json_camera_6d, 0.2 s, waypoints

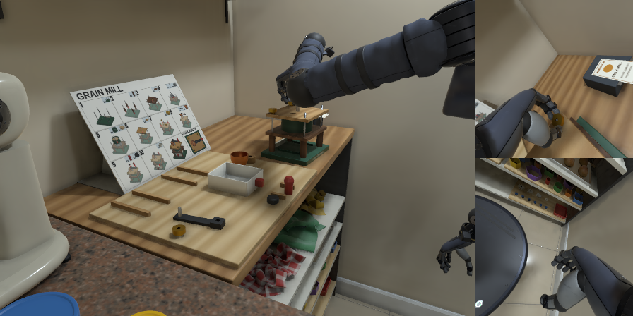R 791 405 1224, 25 97 6, -60 11 79, 60, tips 15 9 125, 21 84 126, 4 85 125, -12 85 122, -28 87 109. L 193 -205 1222, 1 94 35, 58 28 -77, 18, tips 14 -30 123, 23 -64 125, 6 -62 124, -10 -40 60, -21 -40 54. Camera 1308, -1 -94 -35
{"right": {"position": [0.791, 0.405, 1.224], "rotation": [-0.758, 0.237, -0.607, -0.600, 0.109, 0.792], "gripper": 0.060, "thumb": [0.015, 0.009, 0.125], "index": [0.021, 0.084, 0.126], "middle": [0.004, 0.085, 0.125], "ring": [-0.012, 0.085, 0.122], "little": [-0.028, 0.087, 0.109]}, "left": {"position": [0.193, -0.205, 1.222], "rotation": [0.815, -0.210, 0.539, 0.579, 0.278, -0.767], "gripper": 0.018, "thumb": [0.014, -0.030, 0.123], "index": [0.023, -0.064, 0.125], "middle": [0.006, -0.062, 0.124], "ring": [-0.010, -0.040, 0.060], "little": [-0.021, -0.040, 0.054]}}

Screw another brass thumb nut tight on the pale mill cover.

{"right": {"position": [0.791, 0.406, 1.224], "rotation": [-0.754, 0.239, -0.612, -0.605, 0.110, 0.789], "gripper": 0.060, "thumb": [0.015, 0.009, 0.125], "index": [0.021, 0.084, 0.126], "middle": [0.004, 0.084, 0.125], "ring": [-0.012, 0.085, 0.122], "little": [-0.027, 0.087, 0.109]}, "left": {"position": [0.194, -0.206, 1.224], "rotation": [0.977, 0.062, -0.202, -0.211, 0.341, -0.916], "gripper": 0.004, "thumb": [0.018, -0.049, 0.117], "index": [0.022, -0.054, 0.122], "middle": [0.006, -0.055, 0.121], "ring": [-0.010, -0.042, 0.056], "little": [-0.021, -0.041, 0.051]}}
